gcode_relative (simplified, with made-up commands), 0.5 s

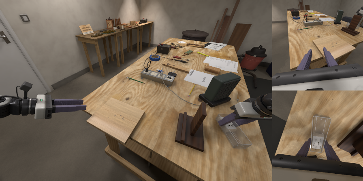R 453 -428 32, 30 -2 -95, 6 100 0, 53. L 528 265 79, 47 -75 -46, -78 -60 18, 48. Base. Head 0 39. Camera 156 0 469, 78 0 -63, 0 -100 0

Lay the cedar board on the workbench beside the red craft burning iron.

T1 G91 G1 X0.0 Y0.0 Z0.0 A0.0 B0.0 C0.0 S49.6
T2 G91 G1 X-25.1 Y11.5 Z-27.0 A-24.7 B23.3 C-0.8 S48.2
